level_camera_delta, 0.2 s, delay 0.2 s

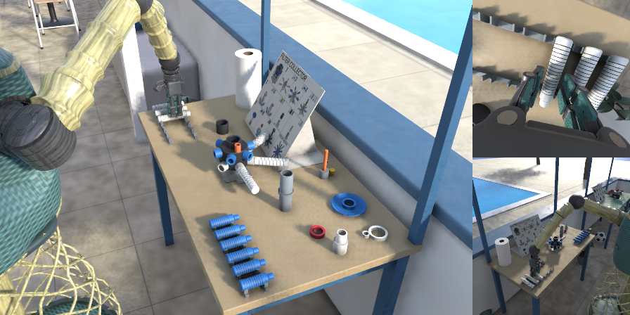R -278 918 1693, 0 100 -1, -36 0 93, 37. Base. Camera 1775, -1 57 82, 100 2 0

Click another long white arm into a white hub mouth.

R500527501500500500500 B500500500
